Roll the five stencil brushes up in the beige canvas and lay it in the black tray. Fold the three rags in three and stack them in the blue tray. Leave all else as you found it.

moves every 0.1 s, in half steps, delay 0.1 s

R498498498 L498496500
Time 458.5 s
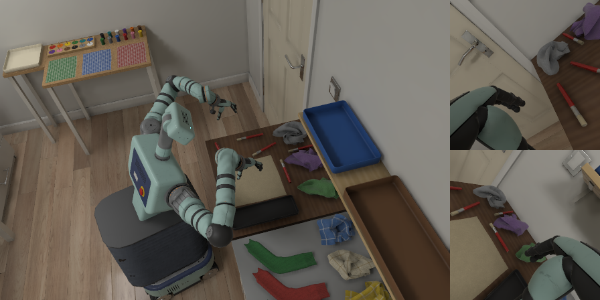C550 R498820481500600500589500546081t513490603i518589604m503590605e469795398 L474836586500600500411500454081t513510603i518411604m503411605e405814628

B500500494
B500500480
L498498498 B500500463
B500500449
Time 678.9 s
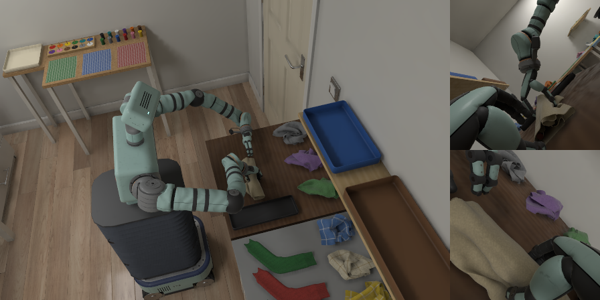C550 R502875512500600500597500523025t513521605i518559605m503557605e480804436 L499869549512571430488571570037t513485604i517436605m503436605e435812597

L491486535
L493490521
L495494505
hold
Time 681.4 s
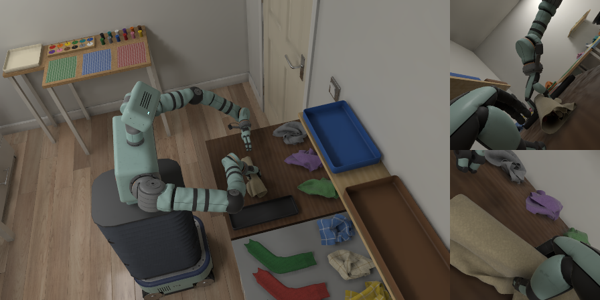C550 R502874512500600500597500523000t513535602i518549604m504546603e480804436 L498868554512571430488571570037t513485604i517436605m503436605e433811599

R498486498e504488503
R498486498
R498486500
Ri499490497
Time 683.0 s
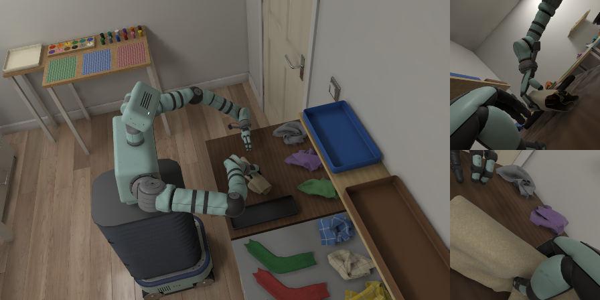C550 R503869510500600500590500544000t513535602i518549604m504546603e481799429 L498868554512571430488571570037t513485604i517436605m503436605e433811599

R499492490500476500500
R499494490500474500500
R502494488500474502500
R500494488502474502500e498484484
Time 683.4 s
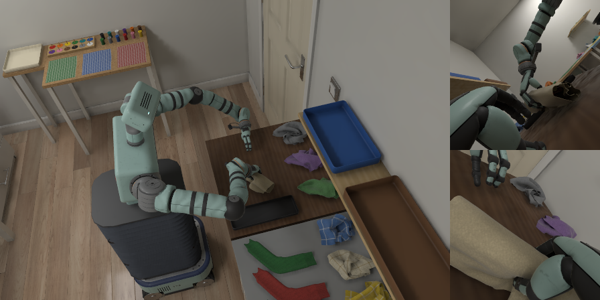C550 R503869508500600500580500561000t513535602i518549604m504545603e480797425 L498868554512571430488571570037t513485604i517436605m503436605e433811599

R500494488502474500500
R502494486500474500500m500498500
R502494486500474500500
R500494486500474500500
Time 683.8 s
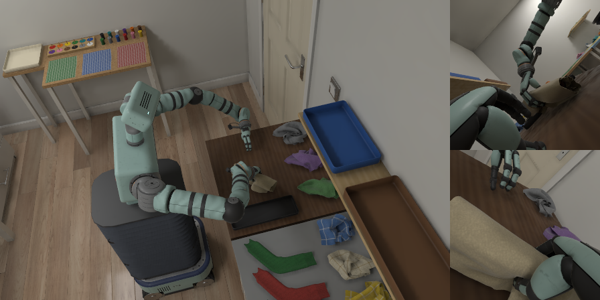C550 R504868505500600500564500577000t513535602i518549604m504545603e480793420 L498868554512571430488571570037t513485604i517436605m503436605e433811599

R500496484500472500500m500498499
R500496484500472500500
R500494484500474500500
R500494484500474500500
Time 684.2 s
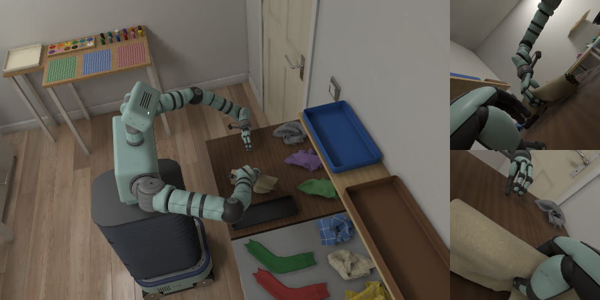C550 R504868502500600500549500587000t513536602i518549604m504545603e480790418 L498868554512571430488571570037t513485604i517436605m503436605e433811599

R500494484500474502500
R501494482500474502500
R503494482500474500500e501480506
R501494482500476498500
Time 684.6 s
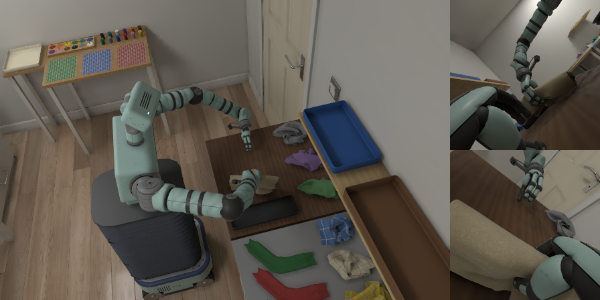C550 R505867498499600500528500596000t513536602i518549604m504545603e480782418 L498868554512571430488571570037t513485604i517436605m503436605e433811599

R501492482500478500500
R501492480500478500500
R501492480500480500500
R501492478500480500500
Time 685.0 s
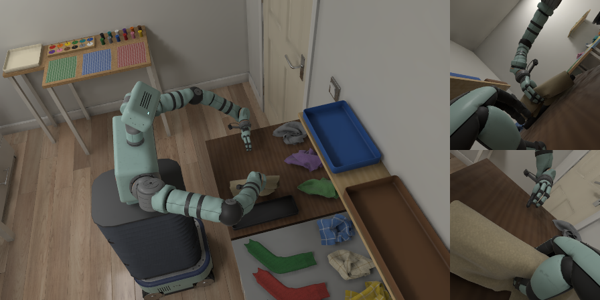C550 R506866494500600500513500599000t513536602i518549604m504545603e478787413 L498868554512571430488571570037t513485604i517436605m503436605e433811599

R501494476500480500500
R501494476500480500500
R503492476500480500500
R503494476500480500500
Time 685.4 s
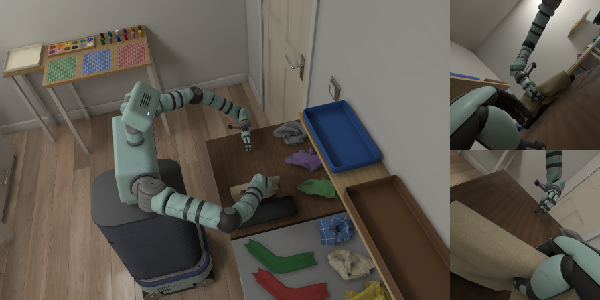C550 R507865489500600500497500600000t513536602i518549604m504545603e476791408 L498868554512571430488571570037t513485604i517436605m503436605e433811599

R503496476500482500500
R504496474500488500500
R504496472
R504496472
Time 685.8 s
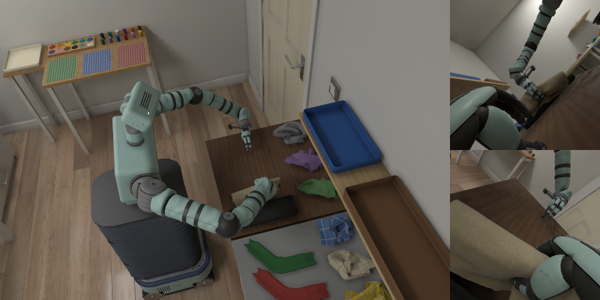C550 R508865484500600500488500599000t513536602i518549604m504545603e475793406 L498868554512571430488571570037t513485604i517436605m503436605e433811599

R504496472
R504496470
R507496469e496496489
R507496469
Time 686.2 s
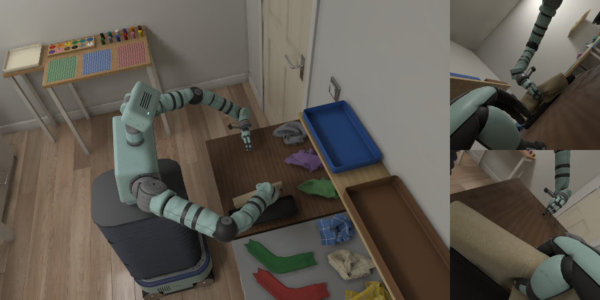C550 R509865478500600500488500599000t513536602i518549604m504545603e473794402 L498868554512571430488571570037t513485604i517436605m503436605e433811599

R504496470
R501498482
hold
R498496500
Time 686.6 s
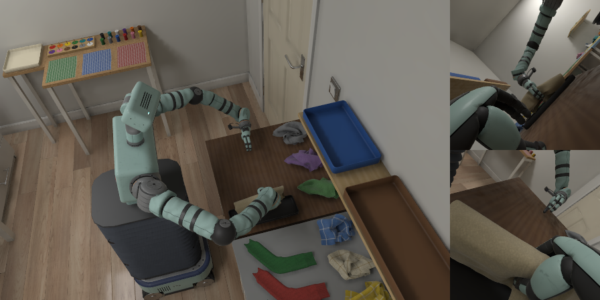C550 R511865473500600500488500599000t513536602i518548604m504545603e472793399 L498868554512571430488571570037t513485604i517436605m503436605e433811599

hold
hold
hold
hold
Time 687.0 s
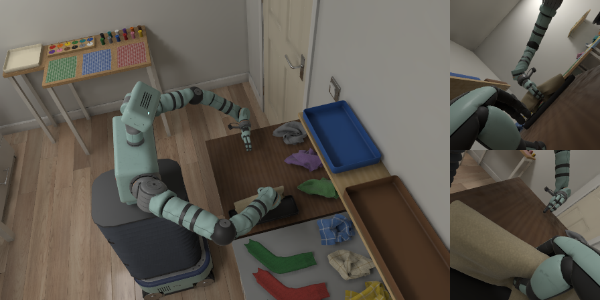C550 R511865473500600500488500599000t513536602i518548604m504545603e472793399 L498868554512571430488571570037t513485604i517436605m503436605e433811599

hold
hold
hold
hold
hold
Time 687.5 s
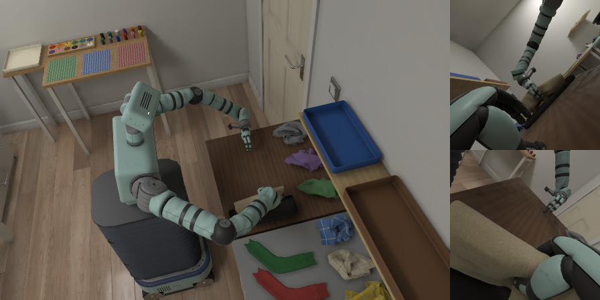C550 R511865473500600500488500599000t513536602i518548604m504545603e472793399 L498868554512571430488571570037t513485604i517436605m503436605e433811599

hold
hold
hold
R498498498499500508500
R501498496497500518500
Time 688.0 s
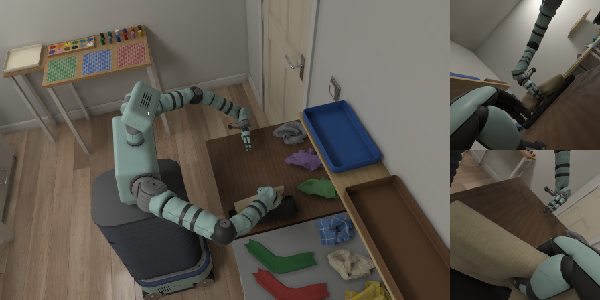C550 R511865473500600500488500599000t513536602i518548604m504545603e472793399 L498868554512571430488571570037t513485604i517436605m503436605e433811599

R501500496497500522500
R501500494497500522500
R501502494497500520500e507528523
R501502494497500520500
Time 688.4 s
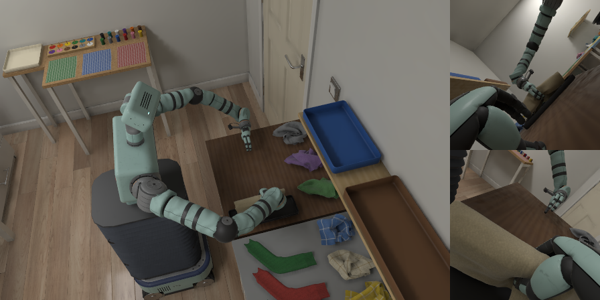C550 R511866471483599498488500599000t513536602i518548604m504545603e474797404 L498868554512571430488571570037t513485604i517436605m503436605e433811599

R499504494498500516500e505530521
R499506494498500512500
R499508492499500510500
R499508492499500510500e501522518
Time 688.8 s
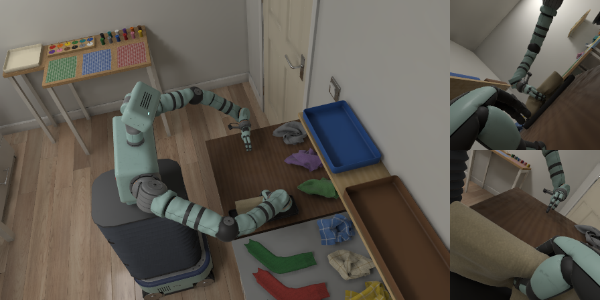C550 R511867470472596497488500599000t513536602i518548604m504545603e474801406 L498868554512571430488571570037t513485604i517436605m503436605e433811599

R499508492499500510500e499526518
R499508492499500510500e501522520
R499508492e500518514
R499506492498500502500e499516508
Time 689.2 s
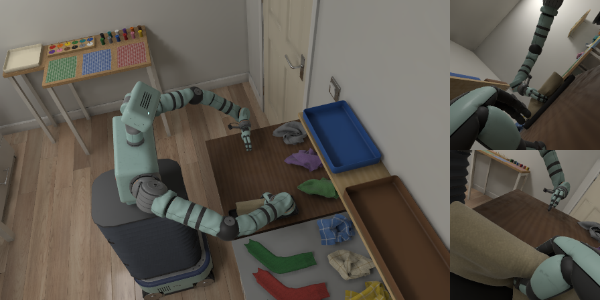C550 R511870468464593496488500599000t513536602i518548604m504545603e474806409 L498868554512571430488571570037t513485604i517436605m503436605e433811599

R499504492e497516508
R499504492e497516508
R499504492e497514508
R497504492500500502500e499514508
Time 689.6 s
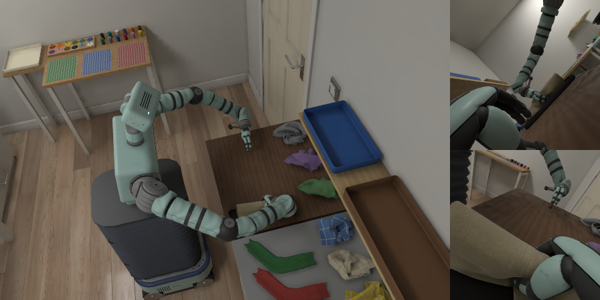C550 R511872466464593495488500599000t513536602i518548604m504545603e473809410 L498868554512571430488571570037t513485604i517436605m503436605e433811599

R499504492e499514508
R499504494e499514508
R499500496
hold
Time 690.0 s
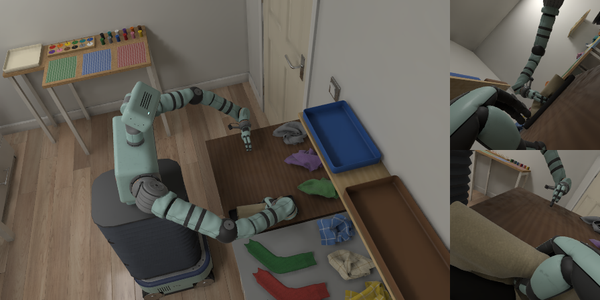C550 R512874465463593495488500599000t513536602i518548604m504545603e473811410 L498868554512571430488571570037t513485604i517436605m503436605e433811599

hold
hold
hold
hold
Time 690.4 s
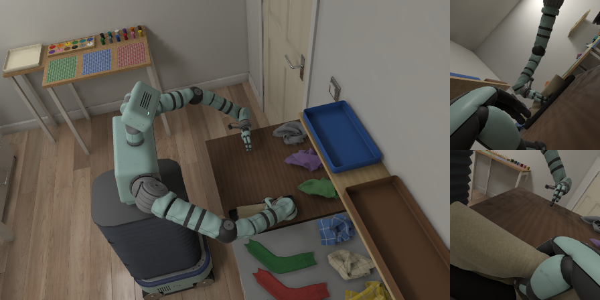C550 R512874465463593495488500599000t513536602i518548604m504545603e473811410 L498868554512571430488571570037t513485604i517436605m503436605e433811599

hold
hold
hold
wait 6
R492496497501502496500
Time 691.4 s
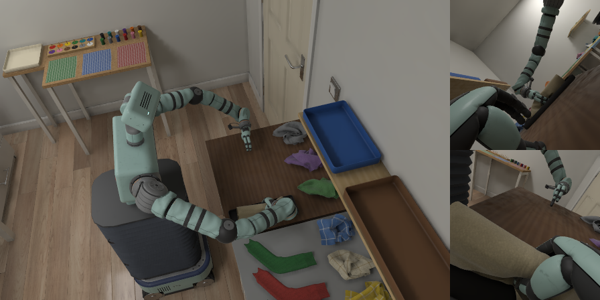C550 R512874465463593495488500599000t513536602i518548604m504545603e473811410 L498868554512571430488571570037t513485604i517436605m503436605e433811599

R487496494501504492500
R485496492501506490500
R485498494502504488500
R486498496502500486500
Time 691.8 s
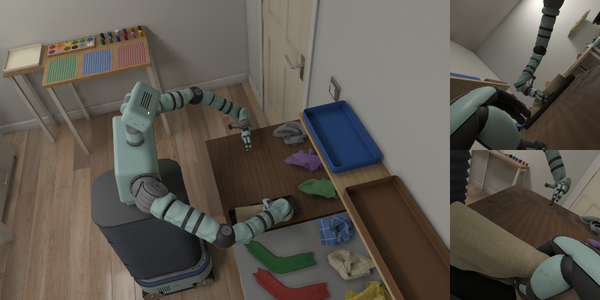C550 R510874463469595497491501600000t513536602i518548604m504545603e471810404 L498868554512571430488571570037t513485604i517436605m503436605e433811599

R486498498502498486500
R486498500502496488500
R486498500502496488500
R490498501
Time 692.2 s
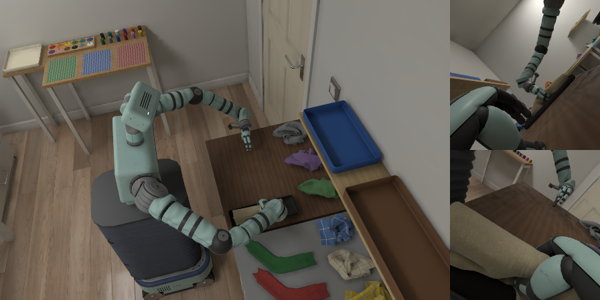C550 R507874463479598497489500599000t513536602i518548604m504544603e468810399 L498868554512571430488571570037t513485604i517436605m503436605e433811599

R494498499500498498500
hold
hold
hold
Rt501508497i499493497m500501500
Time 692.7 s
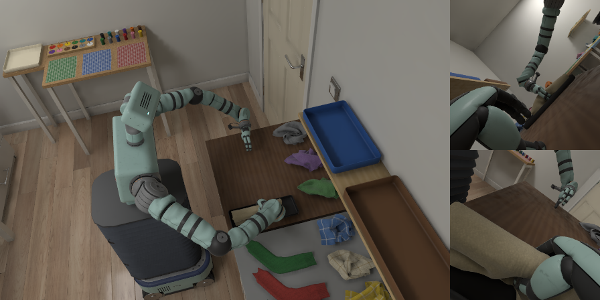C550 R507874463481598497488500599000t513536602i518548604m504544603e467810397 L498868554512571430488571570037t513485604i517436605m503436605e433811599

R498498502500500498500t500495501i500504500m500510502
R498498502501498496500t500478503i500517502m500520503
Rt500471503i500522502m500524503
R498498500500500498500t500472501i500520500m500521502
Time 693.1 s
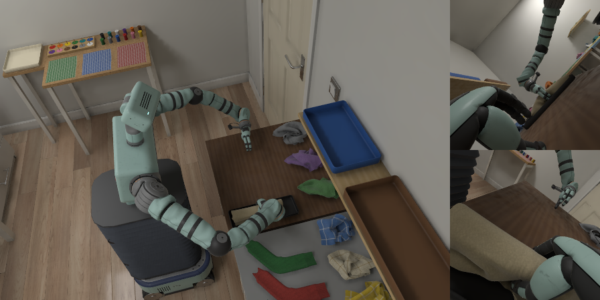C550 R507874464483598498487500599017t513526604i518558605m504554604e467810397 L498868554512571430488571570037t513485604i517436605m503436605e433811599

R498500500501500496500t500478499i500510499m500520500
R498500500501498496500t499485498m500516499
Rt499496500m500513500
R496500499500498498500t499501501i500498501m500506501
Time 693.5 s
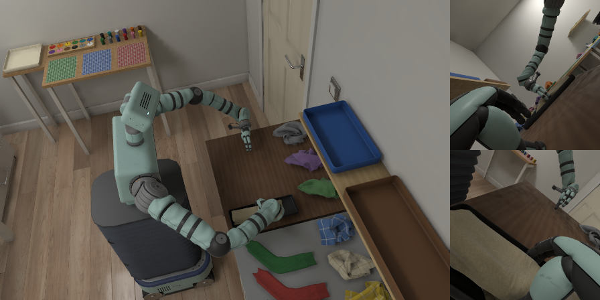C550 R507874463485599498487500599056t513503604i518572605m504571604e466810396 L498868554512571430488571570037t513485604i517436605m503436605e433811599

Rt500510501i500493500m500499501 L498496500
R498500502500498498500t500517499i500488499m500494500
R498500502501498496500t501520499i500488499m500492500
Rt500515498i500491499m500491500
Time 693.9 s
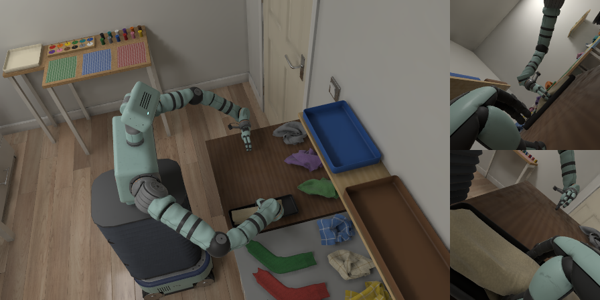C550 R507874464487599498485500599041t513513604i518564605m504570605e466810396 L498868554512571430488571570037t513485604i517436605m503436605e433811599

R496500497500500498500t500508499i500493500m500492500
R496498497501500496500t500503499m500493500
Rt500501500i500496500
Rt500501500
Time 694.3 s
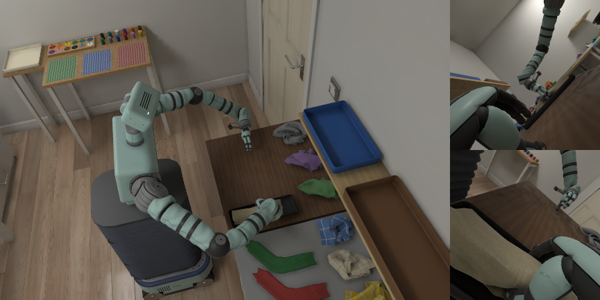C550 R507874464489599498485500599028t513519604i518558605m504561605e466810395 L498868554512571430488571570037t513485604i517436605m503436605e433811599

R498498500500498500500t500501500m500497500
Ri500499500
Rt499500500
hold
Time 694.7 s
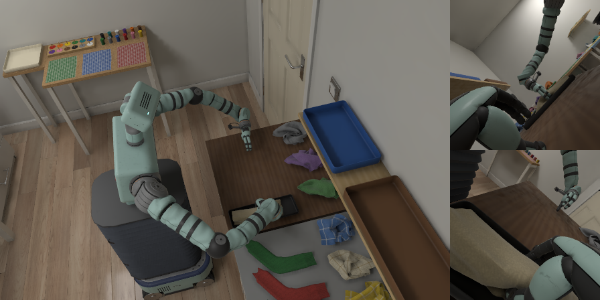C550 R507874464489599498484500599027t513519604i518558605m504559605e466810395 L498868554512571430488571570037t513485604i517436605m503436605e433811599

Rt499500500
hold
Rt500499500
R499498496503498496500t500496501i500504501m500504501
R499498492505496495500t500490501i500512501m500511501
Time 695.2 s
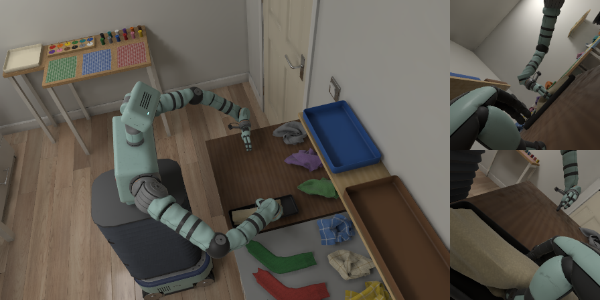C550 R507874464489599498484500599027t513518604i518557605m504559605e466810395 L498868554512571430488571570037t513485604i517436605m503436605e433811599

R499496492505496495500t500486500i500516500m500514500
R499496494505496495500t500487500m500512500
R499496496505498495500t500489499i500507499
Rm500503500
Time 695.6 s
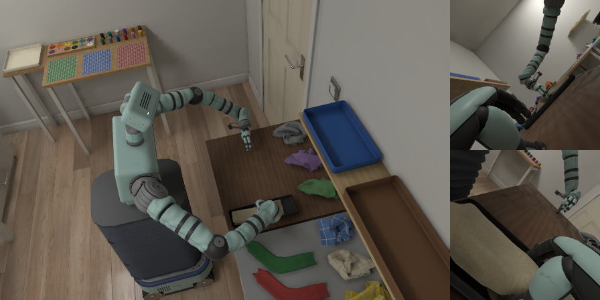C550 R507874462494600501481497598052t513507605i518572606m504572605e464810393 L498868554512571430488571570037t513485604i517436605m503436605e433811599

R498494498503500496500t499494500
R498494500503500496500t499496500
R498494500503500496500
R498494500503500496500
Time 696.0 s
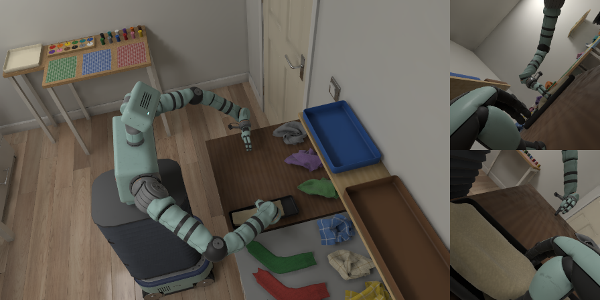C550 R507873462496600503481496598060t512501605i518575605m504574606e463810392 L498868554512571430488571570037t513485604i517436605m503436605e433811599

R496494499t500506500i500495500m500498499
R496492499501500496500t501514500i500490500m500495499
R498494500t501521499i499486499m500492499
Rt501515499m500493500
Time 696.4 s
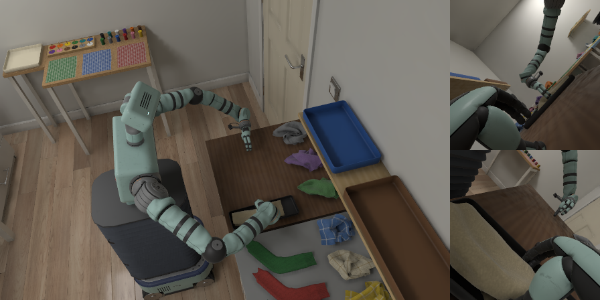C550 R507872462499600505481495598053t512505605i518570605m504572605e462810391 L498868554512571430488571570037t513485604i517436605m503436605e433811599

Ri500493499m500493500
Rt500505499m500494500
Rt500502500i500495500m500496500
Rt500502500
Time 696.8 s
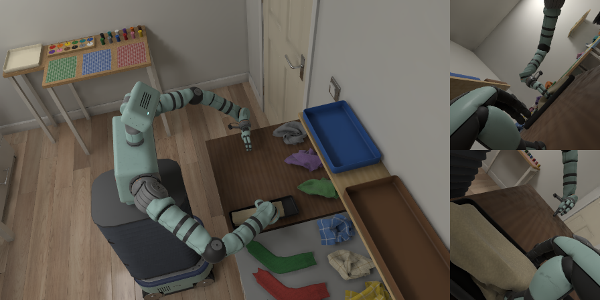C550 R507872462499600505481495598038t513514604i518564605m504565605e462810391 L498868554512571430488571570037t513485604i517436605m503436605e433811599

Rt500502500i500497500
hold
Rt500502500
Ri500498500
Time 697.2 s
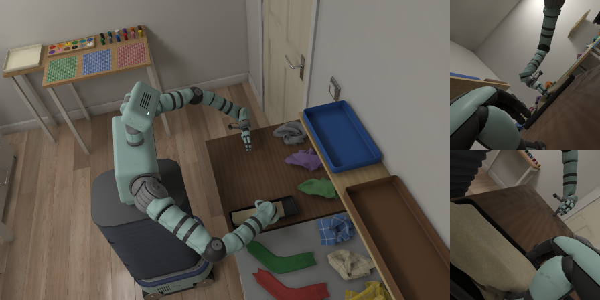C550 R507872462499600505481495598039t513512604i518563605m504564605e462810391 L498868554512571430488571570037t513485604i517436605m503436605e434811599

Rt500502500
hold
Rt500502500
Rm500499500
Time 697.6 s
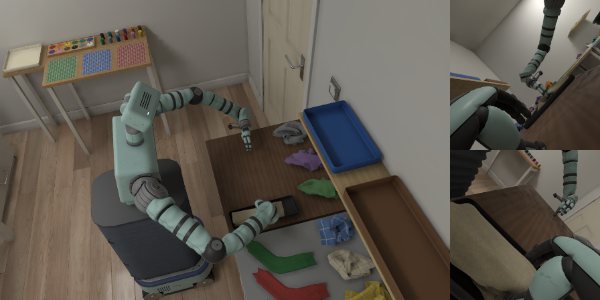C550 R507872462499600505481495598039t513512605i518564605m504564605e462810391 L498868554512571430488571570037t513485604i517436605m503436605e433811599

Rt500499500i500501500m500502500
Rt500492501i500510501m500510501
R498496500t500486500i500518500m500518500
R498494500t500486500i500517500m500517500
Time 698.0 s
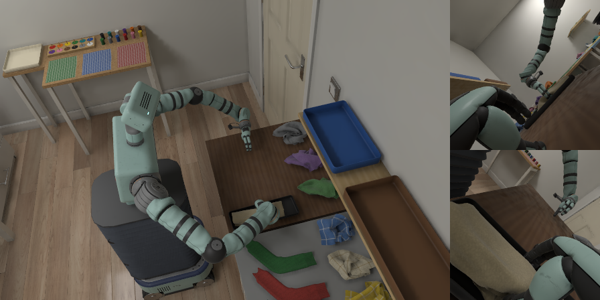C550 R507872462499600505481495598049t512507605i518569606m504569606e462810391 L498868554512571430488571570037t513485604i517436605m503436605e433811599

R498492500498500500500i500511499
R498492502t500495499
R498492502t500494499i500503499m500504500
R498492500i500504499m500504500
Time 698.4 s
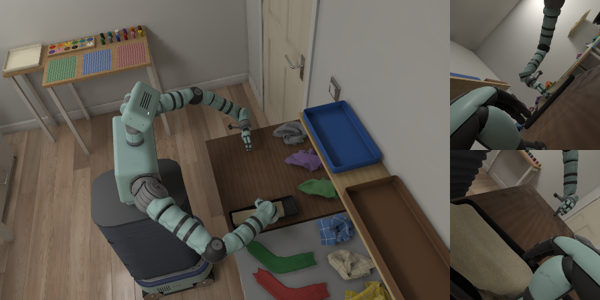C550 R507871462499600504481496598069t513499605i518581606m503581605e463809391 L498868554512571430488571570037t513485604i517436605m503436605e433811599

R498488500498500500500t500493498m500504500
R498484502496500499500t500492498i500504499m500505500
R496480501t500491497i500505499m500503499
R498478500498500500500i500502500m500501500
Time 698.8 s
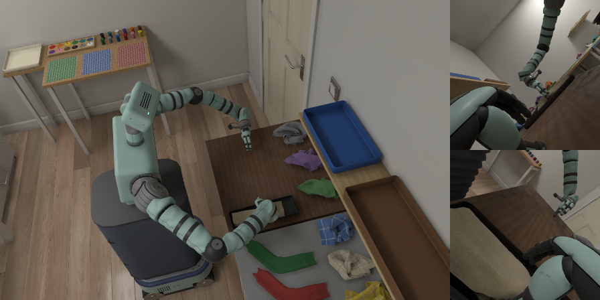C550 R507870462499600502481498598074t513497605i518583605m503584606e463808391 L498868554512571430488571570037t513485604i517436605m503436605e433811599

R498476500496500499500t500499500i500499500m500499500
R498474502t500503501m500498500
R497472504498504498500
R497470506500508500500
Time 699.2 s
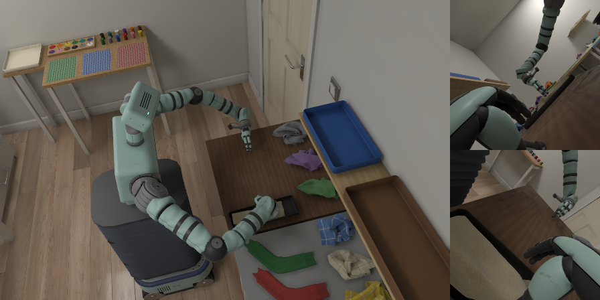C550 R507864462500600500482500598078t513493604i518584605m503584605e463804390 L498868554512571430488571570037t513485604i517436605m503436605e433811599

R495470509500510500500
R494468511500512500500e504478499
R494466513500512500500
R494464515500512500500
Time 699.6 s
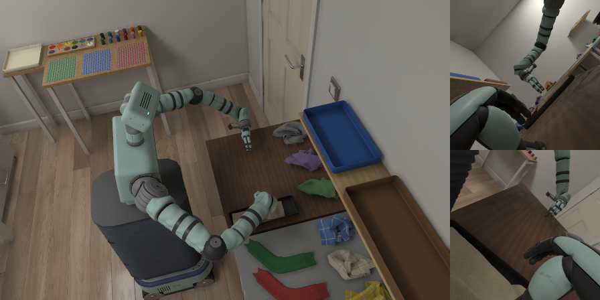C550 R506858464500600500490500599076t513495604i518584605m503584605e464799388 L498868554512571430488571570037t513485604i517436605m503436605e433811599

R496472512500510500500
hold
hold
R495488505502508500500 L495486503506490503500
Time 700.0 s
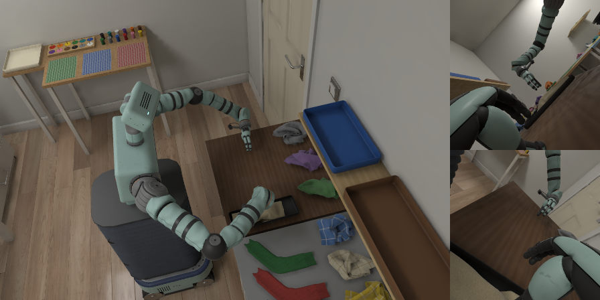C550 R506854466500600500495500600076t513495604i518584605m503584605e464797388 L498868554512571430488571570037t513485604i517436605m503436605e433811599

R492480513502518500500 L495474507511478506500
R489476517502522498500 L494468511511474506500
R488476516502524498500 L494470511511474506500
R489478517504524499500 L494472511513474506500
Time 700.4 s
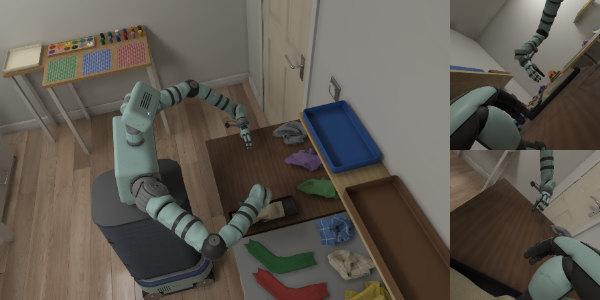C550 R505851469500600501506499600076t513495604i518584605m503584605e463795387 L498864556519575437477566572037t513485604i517436605m503436605e428804607

R492480515504522499500 L497474510513474506500
R492480515502522500500 L499476510512476504500
R489480517502522500500 L497478510512476504500
R489482517504522499500 L497480510511476506500
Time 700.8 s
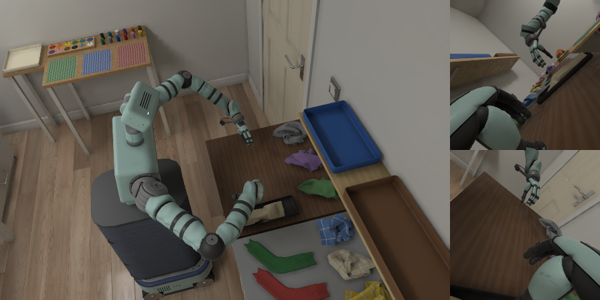C550 R503847472501600503524497597076t513495604i518584605m503584605e463792386 L497859558527582449460557571037t513485604i517436605m503436605e421795614

R489482517504522499500t500503500i500496500m500497500 L499482510511474506500t500503500i500497500m500496500
R489484517502524498500t500509500i500494500m500491500 L499486508511474510500t500504500i500496500m500495500
R489484519502524498500t500510500i500494500m500495500 L499490508506472513500
R489484519502522498500t500504500i500494500m500495500 L501490510504472513500
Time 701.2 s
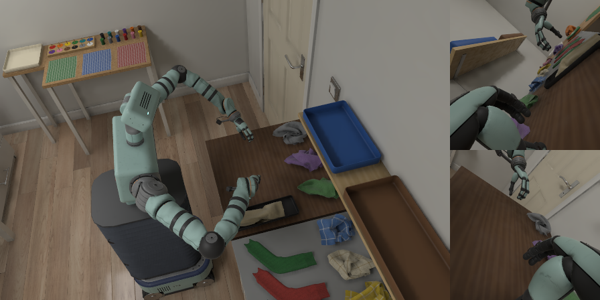C550 R502844476503600505540495591069t513498605i518580605m503580605e463790386 L497856561530587462443549567041t513487604i517434605m503434605e416789617

R489486517502522498500i500498500m500499500 L499488510506472513500
R489486517502522498500t500510500i500492500m500495500 L499488510506472513500
R489486519503522496500t500502500i500498500m500498500 L501490510504472513500
R489486521503524496500t500509500i500493500m500496500 L501490510504470513500
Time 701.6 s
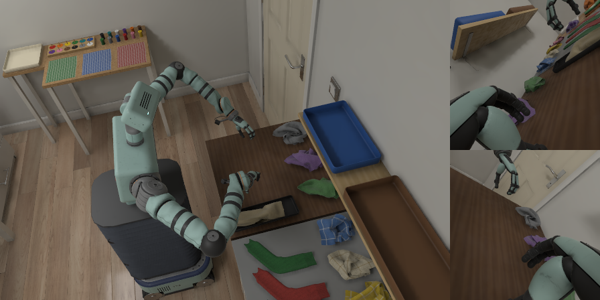C550 R500841480505600506555492583058t513504605i518574605m504576605e464790388 L498855564529592472426540554045t513489604i517432605m503432605e414785618

R489486519502524498500t500497500i500501500m500499500 L501490508506470513500
R489486519502522498500 L503490508506472513500
R489486519503522496500t500496500 L503490510504472513500
R489488519503522496500 L501492510504472515500
